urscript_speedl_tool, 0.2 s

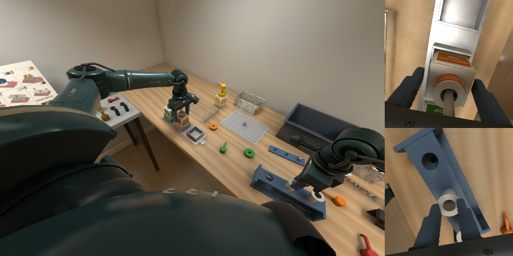R 345 428 157, 0 100 0, 74 0 68, 24. L -57 458 517, 0 100 -1, -71 -1 -70, 69. Base. Camera 540, 0 73 69, 100 0 0

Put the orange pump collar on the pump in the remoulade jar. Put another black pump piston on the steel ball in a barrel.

speedl(in_tool([-0.124, -0.029, -0.051, -0.01, 0.00, -0.04]), a=5) # right
rq_move(191) # right
speedl(in_tool([0.024, -0.017, -0.179, 0.01, -0.01, -0.11]), a=5) # left
rq_move(94) # left
set_base([0.000, 0.000, 0.00])
